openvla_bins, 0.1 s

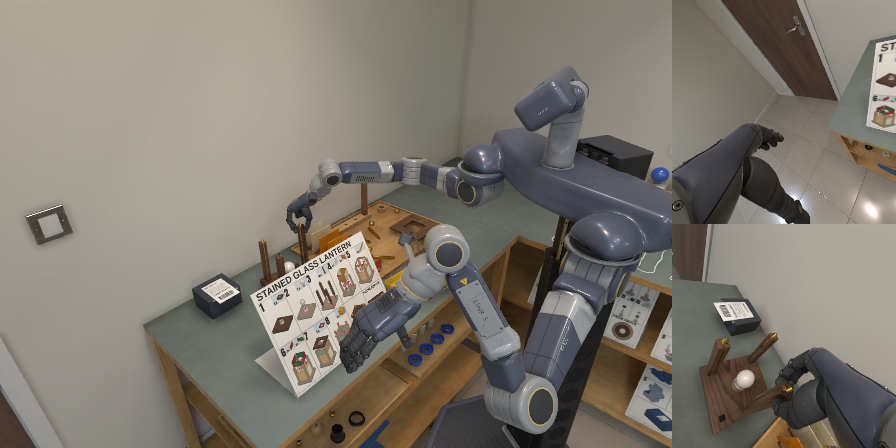R -119 17 1478, 6 87 50, -96 -9 27, 16, tips 15 32 124, 23 62 125, 6 62 125, -10 43 56, -22 42 51. L 75 230 802, 5 87 49, 96 -17 20, 96, tips 15 12 123, 21 -106 124, 4 -106 125, -13 -107 122, -28 -104 102. Base. Camera 963, -4 -87 -49

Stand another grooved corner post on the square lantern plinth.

123 126 135 127 103 115 2 128 128 128 128 128 128 128 128 128 128 128 128 128 128 128 128 128 128 128 128 128 255 128 128 128 128 128 128 128 128 128 128 128 128 128 128 128 128 128 128
